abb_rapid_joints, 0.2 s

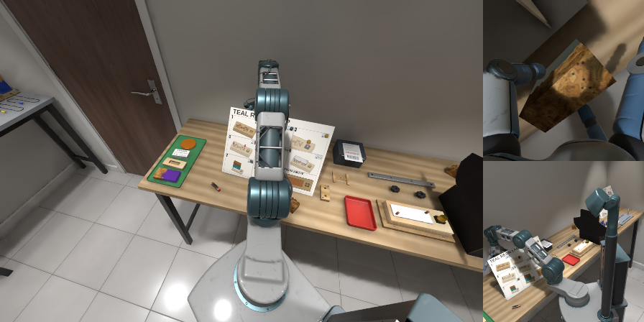R joints 44 -3 44 56 0 80 9, 554 -440 128, 0 0 -100, 64 -77 0, 74, tips 0 -46 157, 125 0 138, 0 46 157, -124 0 138. Torso joints 588. Base. Camera 3 115 699, 53 -41 -74, -61 -79 0
MoveAbsJ [43.6,-2.5,43.6,56.5,0.1,80.0,9.4], vmax, fine, tool0;
g_MoveTo 73.8;
Set_thumb [0.0,-46.4,157.4];
Set_index [124.6,0.0,137.5];
Set_middle [0.0,46.4,157.5];
Set_ring [-124.0,0.0,138.1];
Set_torso [587.6];
Set_base [0.0,0.0,0.0];

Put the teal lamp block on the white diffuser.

MoveAbsJ [43.6,-2.5,43.5,56.6,0.1,79.9,9.4], vmax, fine, tool0;
g_MoveTo 66.3;
Set_thumb [0.0,-40.4,157.4];
Set_index [125.0,0.0,138.0];
Set_middle [0.0,40.4,157.5];
Set_ring [-124.6,0.0,137.5];
